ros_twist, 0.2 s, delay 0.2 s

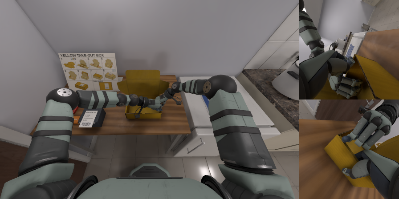R 540 -74 29, 0 0 -100, -11 99 0, 6, tips 13 30 104, 17 49 105, 3 49 104, -11 51 101. L 496 -66 71, 27 -41 -87, 13 91 -39, 0, tips 30 -57 88, 16 -36 50, 5 -34 54, -8 -32 49. Base. Head 0 52. Camera 127 1 634, 62 0 -78, 0 -100 0

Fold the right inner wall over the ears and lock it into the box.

right_twist: {linear: {x: 0.003, y: -0.004, z: -0.002}, angular: {x: 0.00, y: 0.00, z: 0.00}}
right_gripper: {position: 0.000}
right_thumb: {thumb_x: 0.000, thumb_y: 0.000, thumb_z: 0.000}
right_index: {index_x: 0.000, index_y: 0.000, index_z: 0.000}
right_middle: {middle_x: 0.000, middle_y: 0.000, middle_z: 0.000}
right_ring: {ring_x: 0.000, ring_y: 0.000, ring_z: 0.000}
left_twist: {linear: {x: -0.001, y: 0.052, z: 0.085}, angular: {x: 0.09, y: -0.04, z: 0.01}}
left_gripper: {position: 0.000}
left_thumb: {thumb_x: -0.003, thumb_y: 0.007, thumb_z: -0.001}
left_index: {index_x: 0.000, index_y: 0.000, index_z: 0.000}
left_middle: {middle_x: 0.000, middle_y: 0.000, middle_z: 0.000}
left_ring: {ring_x: 0.000, ring_y: 0.000, ring_z: 0.000}
cmd_vel: {linear: {x: 0.000, y: 0.000}, angular: {z: 0.00}}
head: {pan: 0.00, tilt: 0.00}
